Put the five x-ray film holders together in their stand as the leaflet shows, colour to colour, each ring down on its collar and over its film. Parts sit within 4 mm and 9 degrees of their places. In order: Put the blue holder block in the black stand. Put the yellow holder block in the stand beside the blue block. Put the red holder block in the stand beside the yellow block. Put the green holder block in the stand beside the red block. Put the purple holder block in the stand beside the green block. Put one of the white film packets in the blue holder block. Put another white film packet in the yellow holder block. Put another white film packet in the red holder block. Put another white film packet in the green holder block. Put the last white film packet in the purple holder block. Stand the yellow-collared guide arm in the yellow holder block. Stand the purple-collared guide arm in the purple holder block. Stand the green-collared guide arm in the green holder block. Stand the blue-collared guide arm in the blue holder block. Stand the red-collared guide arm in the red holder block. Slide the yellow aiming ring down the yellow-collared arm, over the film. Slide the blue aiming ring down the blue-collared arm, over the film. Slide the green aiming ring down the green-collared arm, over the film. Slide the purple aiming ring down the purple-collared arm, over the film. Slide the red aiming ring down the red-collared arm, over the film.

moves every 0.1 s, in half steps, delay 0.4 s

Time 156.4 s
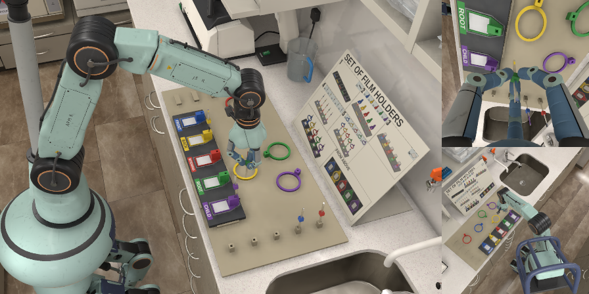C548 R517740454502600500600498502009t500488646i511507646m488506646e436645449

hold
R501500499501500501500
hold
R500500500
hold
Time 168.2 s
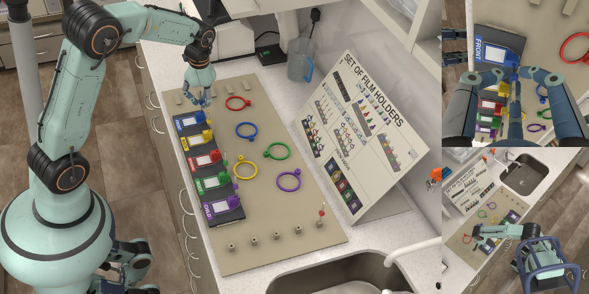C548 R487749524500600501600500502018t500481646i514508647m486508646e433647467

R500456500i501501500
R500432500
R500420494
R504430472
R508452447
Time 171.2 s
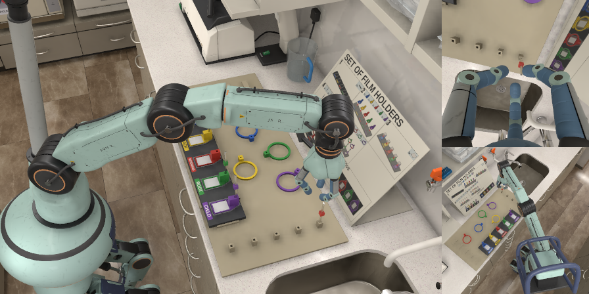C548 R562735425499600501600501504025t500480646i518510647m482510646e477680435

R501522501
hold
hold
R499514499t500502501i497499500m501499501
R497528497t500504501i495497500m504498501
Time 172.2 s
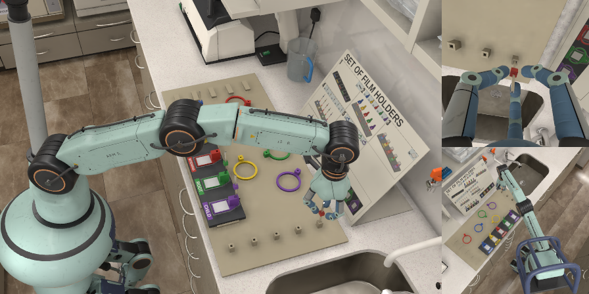C548 R568753422500600500600500504020t500482647i515509647m483509647e482690434

Rt500503498i494497497m505497497
Rt500506496i490495494m510495494
Rt500509495i487493493m513493493
R500496500t500508496
R500478500
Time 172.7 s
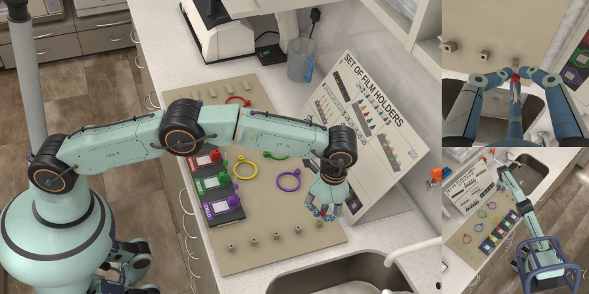C548 R568756422500600500600500504012t500488647i512507648m487507647e482689434

R500456500i488496494
R499438501m513495493
R496432504i488497494
R482446516
R462466532
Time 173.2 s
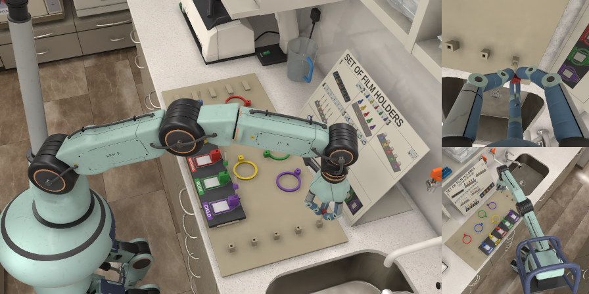C548 R568752422500600500600500504008t500490646i511504646m488506647e482689434

R436482554499500501500
R417492572t500506497i488498494m512494494
R408498580
R405502580
R405502580500500503500
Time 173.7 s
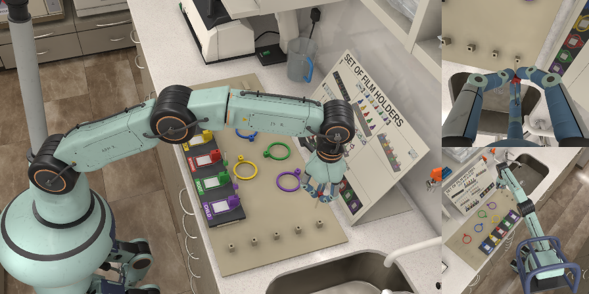C548 R562739427500600500600500504008t500490646i511504646m488507646e478681436

R405502580
R403502581498502504500t500505497i488498494m513495493
R403502581
R406502581
R408504580500500503500
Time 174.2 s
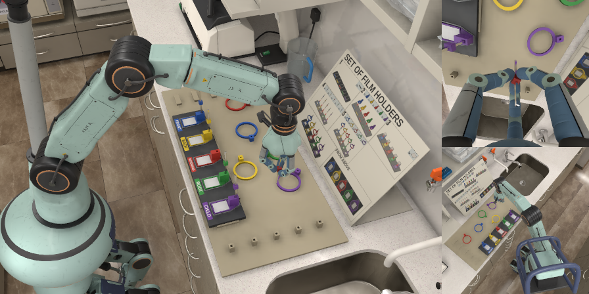C548 R537739449500600499600500504008t500490646i510505646m487506647e456656447

R409504579
R417504572
R437506556500500503500
R459508535t500504499i487498494m514495493
R479506519
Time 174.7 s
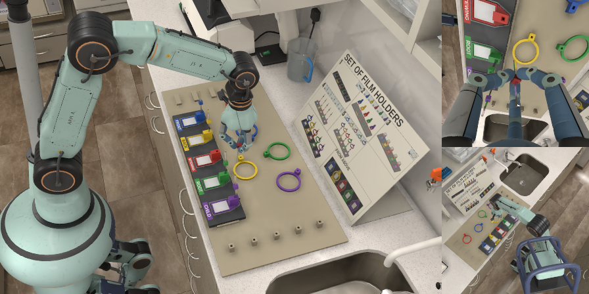C548 R511741471499600498600501503008t500490645i510505646m487506647e436645453

hold
Ri487499494
hold
hold
R500504500501492499500
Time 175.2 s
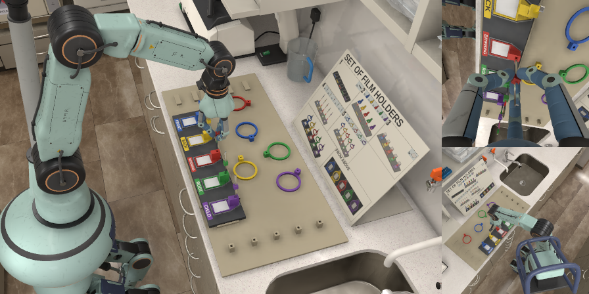C548 R499742481498600497600502503008t500490646i510505646m487506647e428642453

R500508500500484497500
R499508501500480494500t500503498
R499510501500478494500
R497510500499482496500m515496493
R499510499499488496500
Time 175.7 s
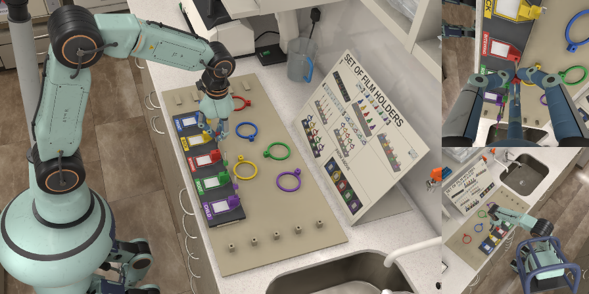C548 R499742481498600498600502505008t500490646i510506646m487506647e428642453

R500510500500494497500
R500510500
R500510500m515496492
R500510500
R500510500
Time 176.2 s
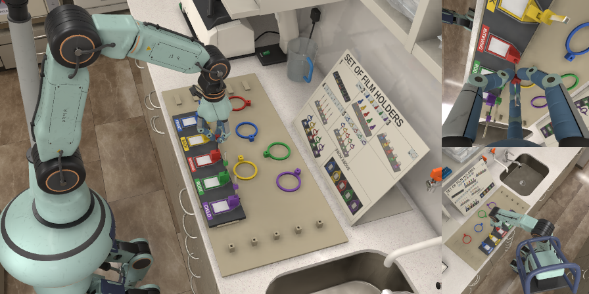C548 R499745481503600497597497522008t500490646i510506646m487507647e427641453

R500510500t499503499
R500510500
R500510500t499502499
Rt499502499
Rt499502499
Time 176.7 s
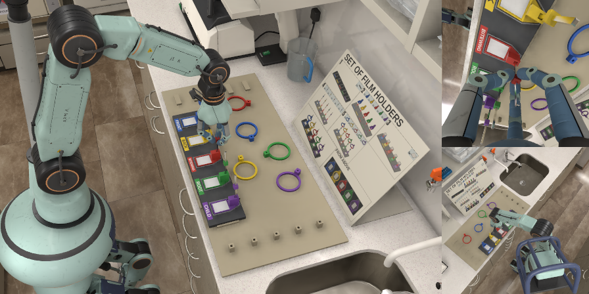C548 R499748481503600497597497523008t500490646i510506646m487507647e428642454

Rt499503499
Rt499503499
Rt499502499i491498495m512497494
Rt500501500i497499499m504499499
Rt500499500i501500500m499500500
Rt500496500i502502500m497502500
Rt500494500i504503500m496503500
Rt500492500i506505500m494504500
Rm496503500
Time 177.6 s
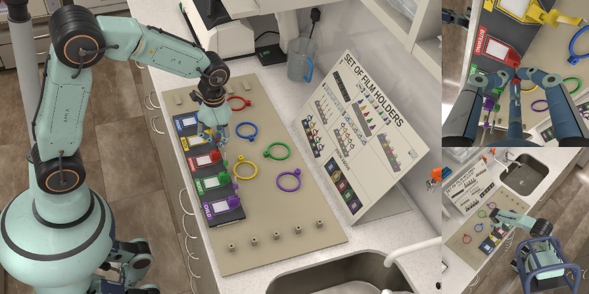C548 R499749481503600497597497522009t500490646i511506646m487507647e428642454

Ri503502500m499501500
R501496501t500494500i505502500m498502500
R501478501m498501500
R500456500500498500500
R501426499500496500500
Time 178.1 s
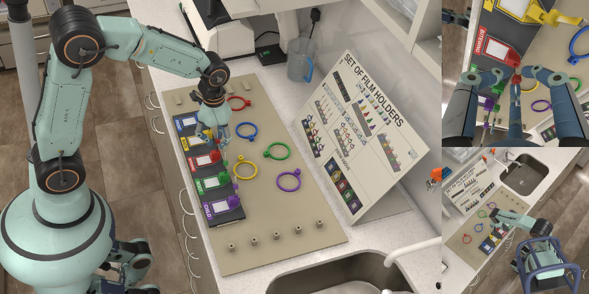C548 R499750481503600497597497522023t500482646i516510646m481510647e429642454

R503406500499488501500
R508422500499466501500
R514450501497444503500
R517476501496432504500
R517490501496426504500
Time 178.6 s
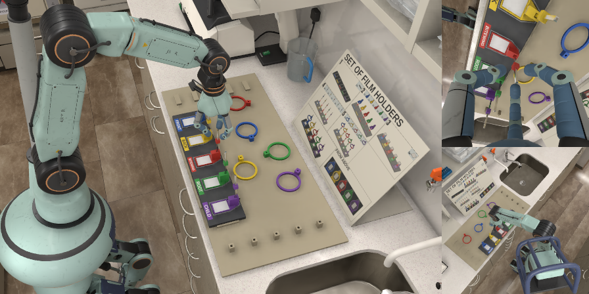C548 R499737481504600497597497525032t500476646i521512647m479512647e425641452

R517498501497426503500
R517502501497426503500
R517504501497426503500
R517508501497426503500
R517510501497426503500
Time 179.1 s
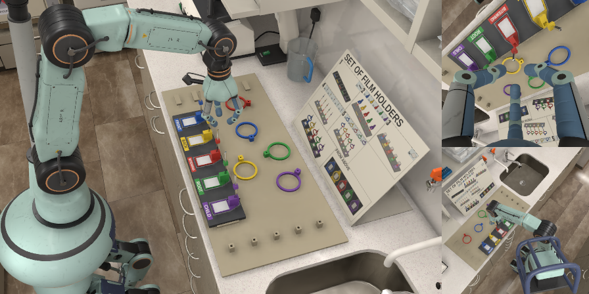C548 R503727482503600496568501573032t500476646i521512647m479512647e424640452

R518510499496426504500
R518512499496428504500
R517516501498426504500
R516520499498426504500
R516524499496426504500
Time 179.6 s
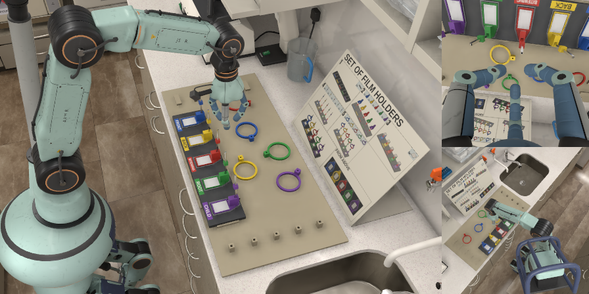C548 R507729482503600495506505600032t500476646i521512647m479512647e428642453

R517530501496426504500
R517538501498426504500
R517548501498428504500
R516562499497432506500
R514580501498440504500
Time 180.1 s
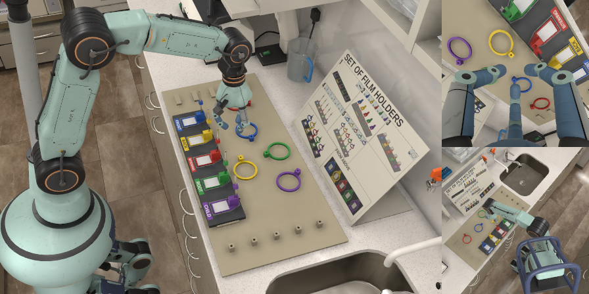C548 R512734482502600493441507580032t500476646i521512647m479512647e433644455

R508590500499454501500
R503580500499472501500
R501554501500488500500
R501528499
hold
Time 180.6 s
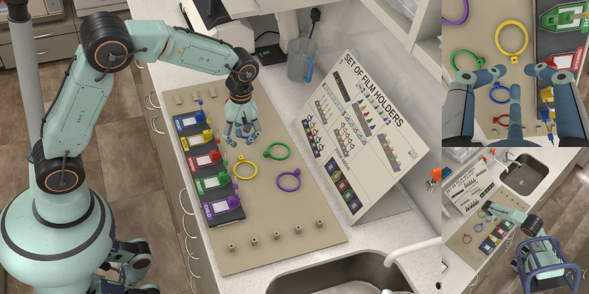C548 R516751482502600493405504531032t500476646i521512647m479512647e442649458

hold
hold
R500512500t500504501i496498500m505497500
R499524499
R500526497t500504500i496498500
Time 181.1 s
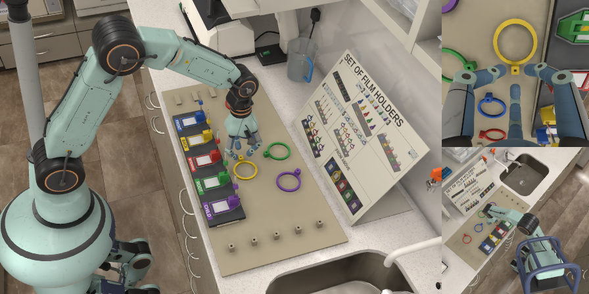C548 R517762481502600492403504522032t500476646i521512647m479512647e447652460

R500524497t500506500i495498500m505497500
R501516499t500506500i496498500m505497500
Rt500505500i496498500m505497500
Rt500506500i496497500m501500500
Rt500501500i495497500
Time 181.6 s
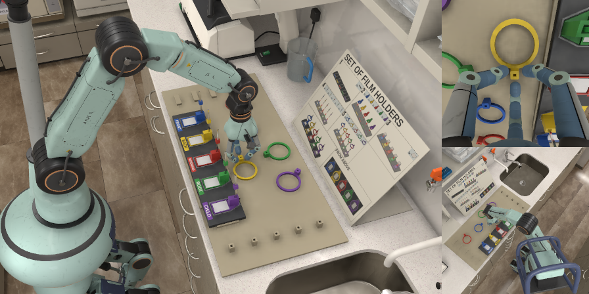C548 R517766481502600492403504522023t500480647i517510647m484509647e449653461

Rt500503498i497498498m505497497
Rt500507496i492495495m511493494
R500500500t500512494i488493492m516490491
R500480500t500509496i491495495m511493494
R500456503500502500500m510494495
R501428507500506500500i491494495m508495496
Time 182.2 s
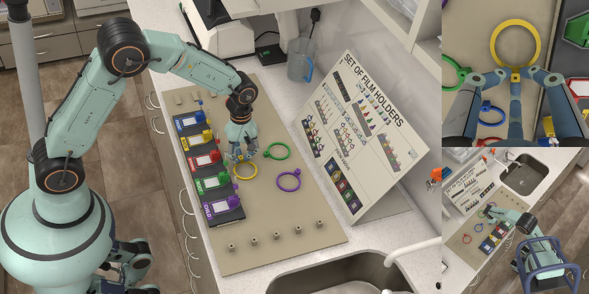C548 R517767481503600493403504522016t500485648i513508648m486509648e450654461

R501406513500510500500
R499394523500520500500i491493494m509494495
R499394534501534501500t500510495i489492493m510494494
R497406547501550501500t500511495i488491493m512493494
R491424555501562501500m512493493
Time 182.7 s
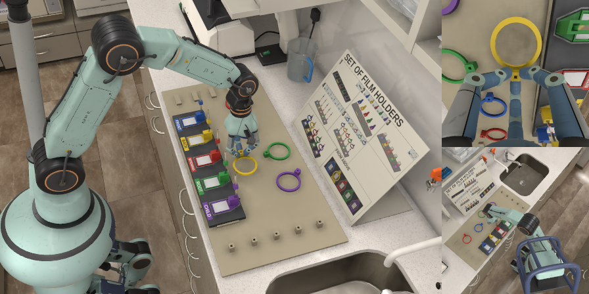C548 R517761481502600492403504523012t500486646i512508646m489506646e446651460

R482448555501570501500
R476474547500572503500
R469490540500572503500
R462498532500570503500
R454502524500570503500
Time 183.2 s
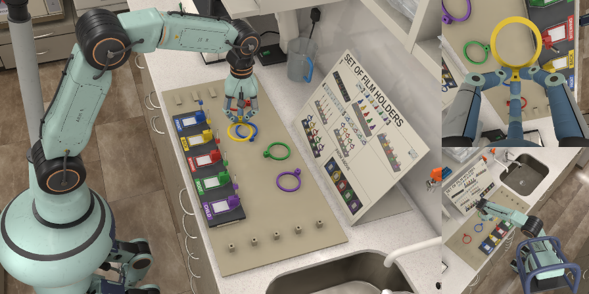C548 R515732492500600493418504558011t500486646i512508646m490506646e440648460

R448504515498570504500
R446504506497568503500t500511494i488490492m511493494
R446504501497562503500
R455504498497548503500
R469504496497532503500
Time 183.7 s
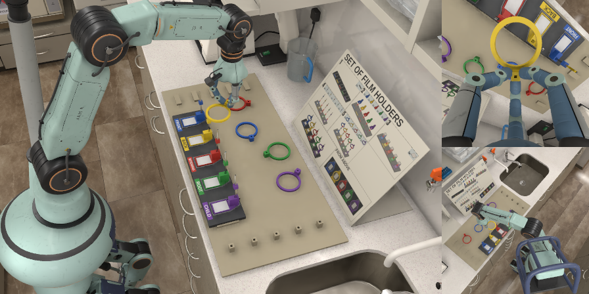C548 R506729502494600495471503596011t500486646i512508646m490506646e437647462

R485504498499516501500
hold
hold
hold
R501502499
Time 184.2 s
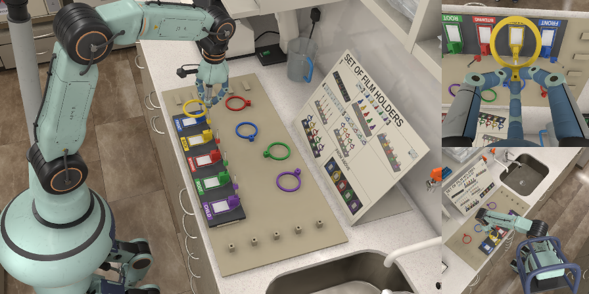C548 R493730502490599497520505598011t500486646i513507646m490506646e430644459

R501506499
R500510500
R501512501499500499500
R501512501i489489492m510493494
R500512500
R500510500
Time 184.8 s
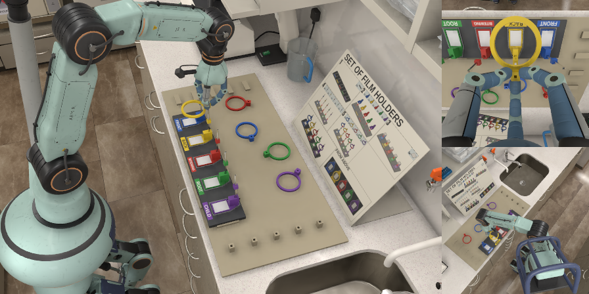C548 R493731502490599497522505597011t500486646i513507646m490506646e430643459

R500510500
R500512500
R500512500
R500510500m509494495
R500512500
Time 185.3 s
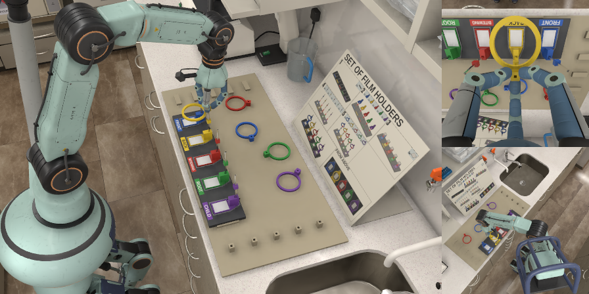C548 R493734502491599496522506597011t500486646i513507646m490506646e431644459

R500512500
R500512500
R500510500
R500510500
R500510500
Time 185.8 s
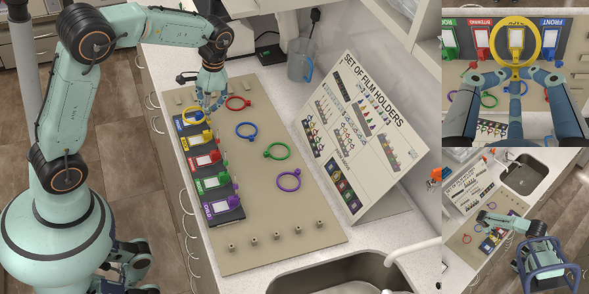C548 R493737502491599496522506597011t500486646i513507646m490506646e432644460

R500512500
R500512500
R500510500
R500510500t501512494i488489492m508494496
R500512500
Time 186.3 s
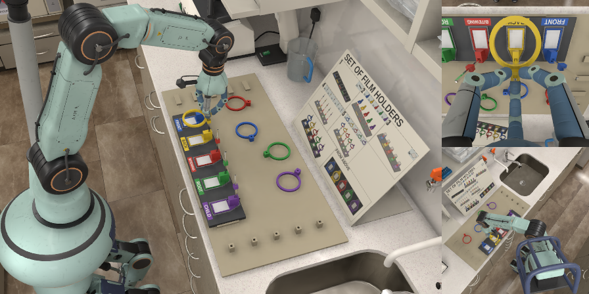C548 R493740502491599496522506597011t500486646i513507646m490506646e433645460

R500510500
hold
hold
Rt501509496i491492495m506496497
Rt500503499i497497498m502498499
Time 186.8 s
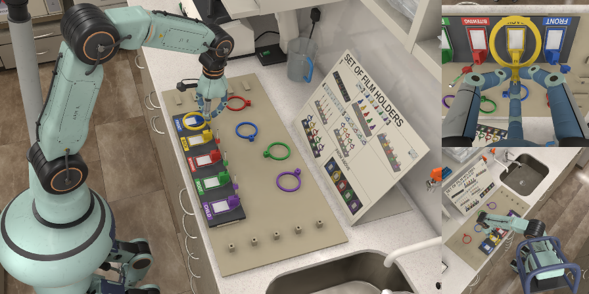C548 R493743502491599496522506597011t500486646i513507646m490506646e434645461

Rt500499500i501500500m499501500
Rt500497500i503502500m497502500
Rt500495500i504502500m495503500
Rt500494500i505503500m492504500
Rt500496500i503502500m494503500
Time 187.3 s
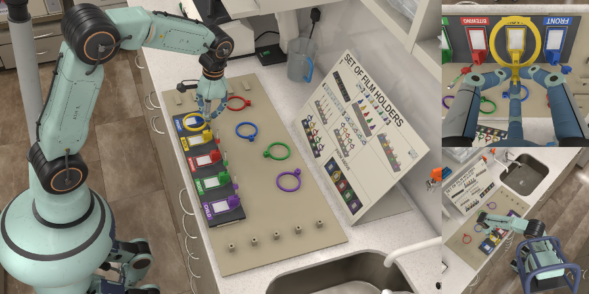C548 R493744502491599496522506597011t500485647i513507646m490506647e434645461

Rt500499500
R500496500t500497500i503502500m496503500
R500476500m497502500
R500454500500502500500t500498500
R506440500499510499500
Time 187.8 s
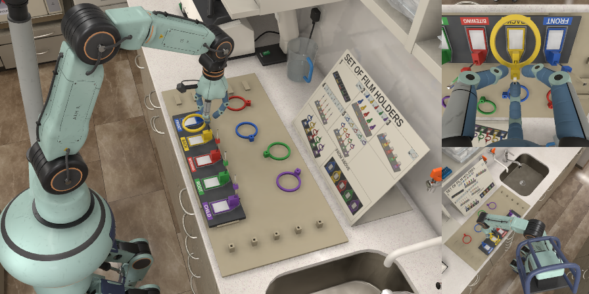C548 R493744502491599496522506597025t500479647i518510646m483509646e434645461

R516438499499520499500
R530466500500538497500
R541502500500556497500
R550532501499568496500
R555546501499574496500
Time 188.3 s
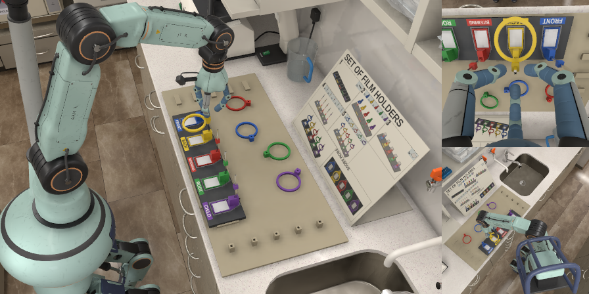C548 R494735502491600496526506597032t500476647i521512646m479512646e431644459

R557556499500576497500
R555562501500576497500
R555566501502576496500
R554564499503574497500
R552564498503574500500
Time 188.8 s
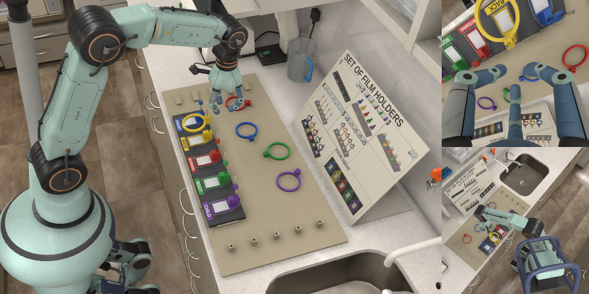C548 R505736502493600500571505571032t500476647i521512646m479512646e438647461

R550560501501568499500
R537550501501552499500
R523534501501534499500
R510516499501516499500
R504506499
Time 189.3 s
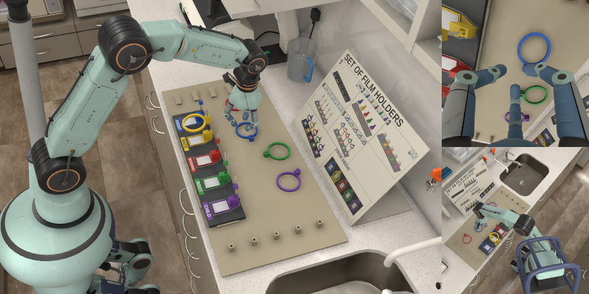C548 R520754503495600505600504508032t500476647i521512646m479512646e451656465

hold
hold
R499510501t500506500i496498500m504498500
R500522503
R500526503t500506500m504498500
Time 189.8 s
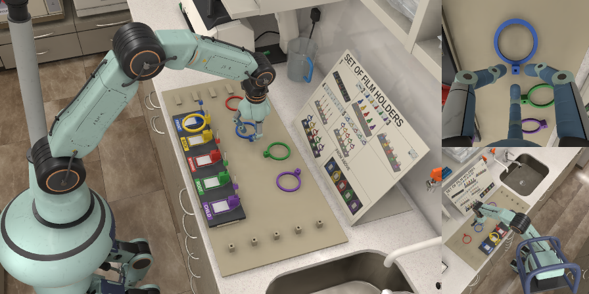C548 R526762503497600508598504480032t500476647i521512646m479512646e457661466

R500524503t500506500i496498500m504498500
R499516501t500505500i496498500m504498500
Rt500506500i496498500m504498500
Rt500506500i496498500m504497500
R503502500t500502499i499499499m502499499
